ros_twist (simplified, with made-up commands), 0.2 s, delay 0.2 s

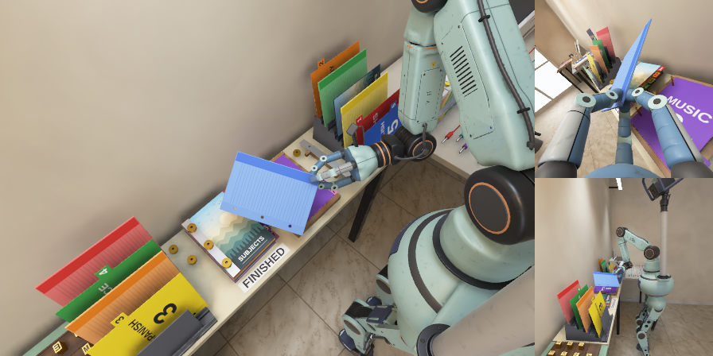R 324 84 167, 46 87 -17, 42 -38 -83, 0, tips 0 -9 146, 5 4 145, -5 4 145. Base. Camera 59 434 803, 45 -35 -82, -68 -73 -6

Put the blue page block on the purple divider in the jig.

twist: {linear: {x: -0.010, y: -0.097, z: -0.075}, angular: {x: 0.50, y: 0.41, z: -0.61}}
gripper: {position: 0.043}
thumb: {thumb_x: 0.000, thumb_y: 0.000, thumb_z: 0.000}
index: {index_x: 0.000, index_y: 0.000, index_z: 0.000}
middle: {middle_x: 0.000, middle_y: 0.000, middle_z: 0.000}
cmd_vel: {linear: {x: 0.000, y: 0.000}, angular: {z: 0.00}}
